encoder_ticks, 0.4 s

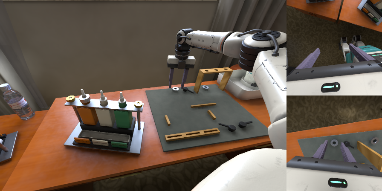R joints 109 54 -122 50 -71 85 32, 532 -540 45, -1 0 -100, -64 -77 0, 56. L joints 6 138 33 99 -32 109 -147, 281 301 366, 0 0 -100, 0 -100 0, 128. Torso joints 207. Base. Head -34 37. Camera 142 -49 430, 66 -44 -61, -56 -83 0
3285,2661,664,2622,1237,3015,2416,56,2120,3615,2425,3177,1684,3292,371,128,207,0,0,2048,1661,2473

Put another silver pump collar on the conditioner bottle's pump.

3255,2666,666,2628,1237,2983,2419,56,2120,3615,2425,3177,1684,3292,371,128,207,0,0,2048,1662,2473
